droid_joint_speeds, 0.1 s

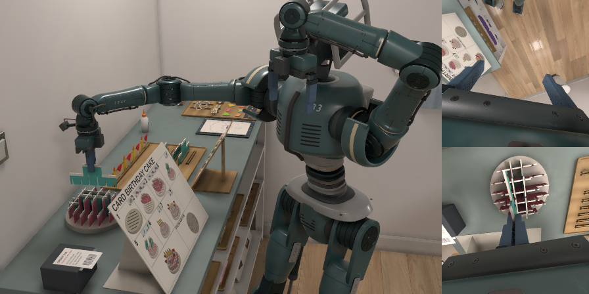R joints 85 51 -80 54 -96 94 48, 560 -464 199, 0 0 -100, -72 -70 0, 2. L joints 160 35 -113 96 -34 106 -123, 314 161 540, 0 0 -100, 0 100 0, 110. Torso joints 478. Base. Camera 1218 1054 1001, -56 -72 -42, -79 62 -1

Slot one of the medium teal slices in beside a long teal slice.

[-0.02, -0.32, -0.02, -0.48, -0.04, -0.09, -0.05, 1.00, 0.00, 0.00, 0.00, 0.00, 0.00, 0.00, 0.00, 0.00, 0.000, 0.000, 0.000, 0.00]
